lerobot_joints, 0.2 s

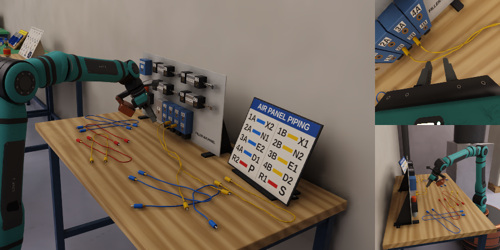R joints -41 5 96 -28 64 -113, 659 390 124, 48 -14 -87, -29 -96 -1, 29. Base. Camera 193 -1059 617, 38 87 -32, 92 -38 5
{"j1.pos": -40.6, "j2.pos": 5.0, "j3.pos": 95.8, "j4.pos": -27.8, "j5.pos": 64.3, "j6.pos": -113.2, "grip.pos": 26, "forward.pos": 0.0, "left.pos": 0.0, "turn_left.pos": 0.0}

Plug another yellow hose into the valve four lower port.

{"j1.pos": -39.1, "j2.pos": 5.0, "j3.pos": 95.2, "j4.pos": -27.4, "j5.pos": 75.0, "j6.pos": -96.9, "grip.pos": 26, "forward.pos": -0.1, "left.pos": 0.0, "turn_left.pos": 0.0}
